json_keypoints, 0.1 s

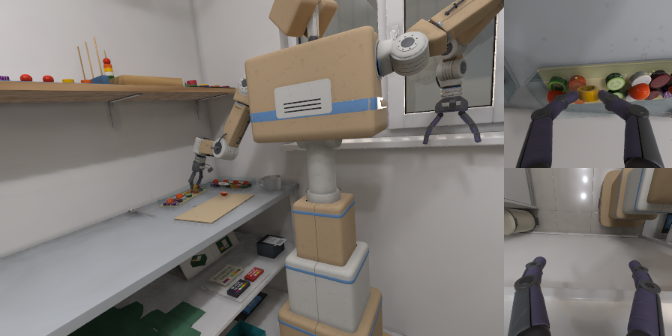R 248 -382 227, 0 0 -100, 0 100 0, 126, tips 0 -74 146, 0 74 147. L 40 749 56, -10 38 -92, -98 -22 2, 28, tips 0 23 146, 0 -22 147. Base. Camera -919 -366 381, 79 59 -18, 57 -81 -12
{"right": {"points": [248.2, -381.6, 347.2, 247.9, -454.8, 227.3, 248.1, -308.7, 227.2], "thumb": [0.0, -74.4, 146.1], "index": [0.0, 73.6, 146.7]}, "left": {"points": [52.5, 703.6, 166.2, 16.7, 743.6, 56.2, 63.7, 754.3, 55.3], "thumb": [0.0, 23.0, 146.3], "index": [0.0, -21.9, 146.5]}, "base": [0.0, 0.0, 0.000]}

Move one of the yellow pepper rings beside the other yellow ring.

{"right": {"points": [247.7, -382.0, 347.2, 247.4, -455.1, 227.2, 247.5, -309.0, 227.2]}, "left": {"points": [43.8, 683.6, 152.5, 11.0, 747.3, 54.7, 43.9, 754.4, 54.1], "thumb": [0.0, 18.7, 145.2], "index": [0.0, -15.8, 145.1]}, "base": [0.2, 0.0, 0.000]}
